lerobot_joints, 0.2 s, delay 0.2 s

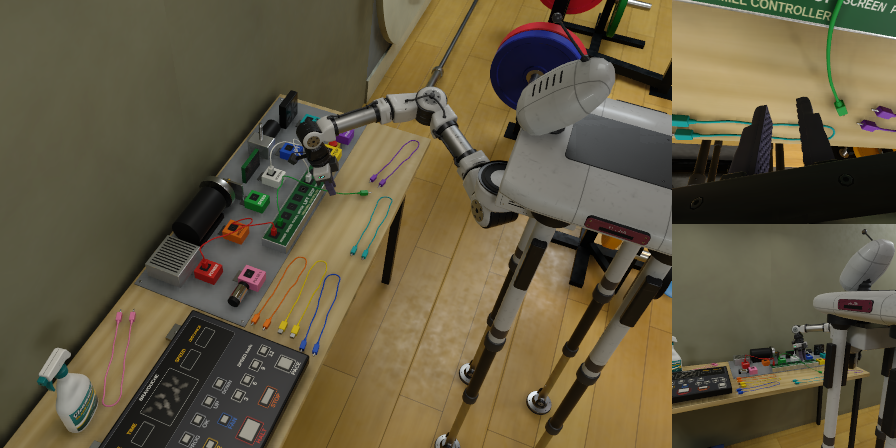R joints 46 103 -98 92 110 -99 20, 725 -35 952, -29 -12 -95, 40 -91 0, 23. Torso joints 647. Base. Camera 209 1309 2415, 23 -62 -75, -92 -39 4
{"j1.pos": 46.2, "j2.pos": 103.4, "j3.pos": -97.9, "j4.pos": 91.8, "j5.pos": 109.9, "j6.pos": -99.3, "j7.pos": 20.0, "grip.pos": 21, "t1.pos": 647.0, "forward.pos": 0.0, "left.pos": 0.0, "turn_left.pos": 0.0}

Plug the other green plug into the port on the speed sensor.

{"j1.pos": 37.7, "j2.pos": 106.8, "j3.pos": -115.6, "j4.pos": 81.9, "j5.pos": 114.2, "j6.pos": -110.4, "j7.pos": 3.9, "grip.pos": 21, "t1.pos": 645.3, "forward.pos": -0.1, "left.pos": 0.2, "turn_left.pos": 0.0}
